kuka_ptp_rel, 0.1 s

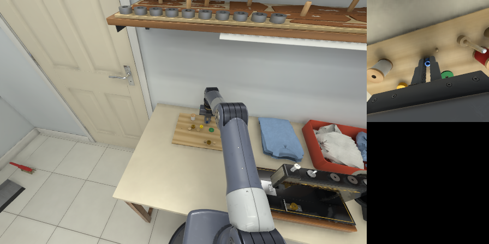R joints -13 80 29 0 71 11, 705 148 26, 0 -1 -100, 4 -100 1, 11. Torso joints 542. Base. Camera 19 170 766, 65 13 -75, 20 -98 0

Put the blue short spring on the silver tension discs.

PTP_REL {A1 -0.02, A2 -0.21, A3 0.28, A4 0.00, A5 -0.07, A6 0.02}
GRIP(8.4)
